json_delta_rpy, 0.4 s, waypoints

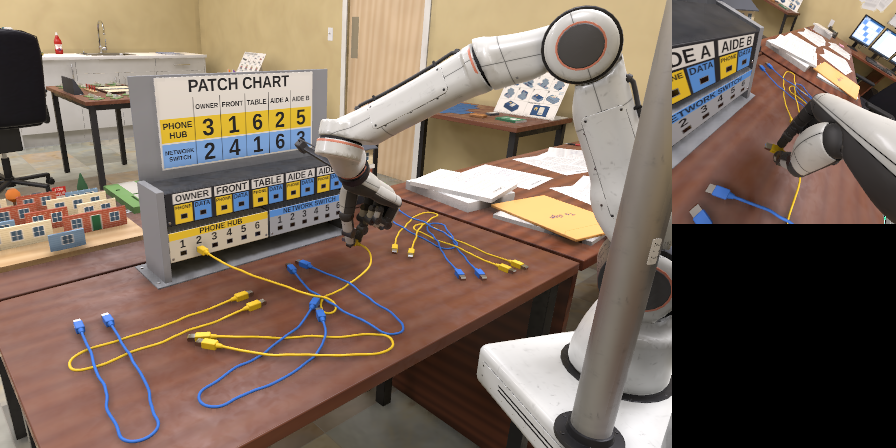R 524 312 67, 17 10 -98, 52 -86 0, 0, tips 20 51 176, 23 80 178, 9 64 88, -15 61 79, -32 60 72. Base. Camera -505 655 508, 90 -26 -36, -27 -96 2

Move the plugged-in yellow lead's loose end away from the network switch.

{"arm": {"position": {"x": -22.8, "y": -11.3, "z": 8.6}, "rotation": {"roll": -0.2, "pitch": 0.1, "yaw": 22.4}, "thumb": {"thumb_x": 8.4, "thumb_y": 37.3, "thumb_z": -16.1}, "index": {"index_x": 6.7, "index_y": -37.0, "index_z": -18.8}, "middle": {"middle_x": 0.0, "middle_y": 0.1, "middle_z": 0.0}, "ring": {"ring_x": 0.4, "ring_y": -0.2, "ring_z": -0.5}, "little": {"little_x": 0.6, "little_y": -0.1, "little_z": 0.2}}, "base": {"forward": -0.1, "left": 0.2, "turn_left": 0.0}}
